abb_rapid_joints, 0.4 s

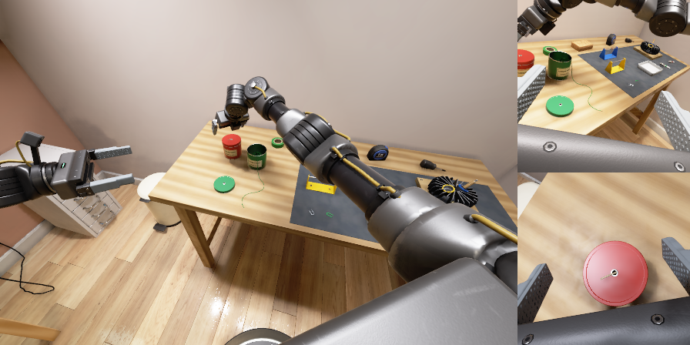R joints 76 3 -36 30 -49 -50 -118, 838 -147 956, 58 9 -81, 15 -99 0, 110. L joints 47 37 -19 98 -67 24 -121, 560 151 1090, 13 -98 -12, -99 -14 5, 110. Torso joints 715. Camera 127 -26 1413, 66 -24 -71, -33 -94 0
T_ROB_R: MoveAbsJ [75.8,3.5,-35.6,30.3,-48.7,-49.7,-117.7], vmax, fine, tool0;
T_ROB_R: g_MoveTo 110.0;
T_ROB_L: MoveAbsJ [46.8,37.5,-19.2,98.5,-66.9,24.0,-120.9], vmax, fine, tool0;
T_ROB_L: g_MoveTo 110.0;
Set_torso [714.5];

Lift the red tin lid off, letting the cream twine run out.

T_ROB_R: MoveAbsJ [74.8,4.0,-35.9,31.9,-48.7,-49.8,-116.9], vmax, fine, tool0;
